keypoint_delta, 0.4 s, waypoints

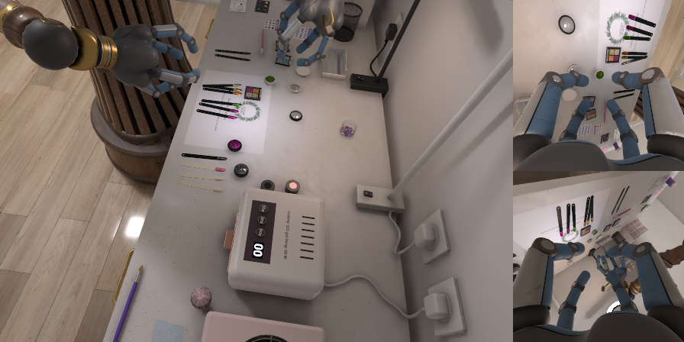R -136 520 632, 68 51 52, 41 -86 32, 67, tips 0 -48 179, 38 0 179, 0 39 179, -38 0 179. L 137 561 762, -36 93 1, -69 -26 -67, 66, tips 0 47 179, 38 0 179, 0 -38 179, -38 0 179. Camera 1442, 6 84 54, 100 -7 0

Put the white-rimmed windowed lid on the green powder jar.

R490518493532448526498477499t500512498i491500497m500491497r509500497 L487502486543521567512489508t500485497i487500495m500513495r512500495
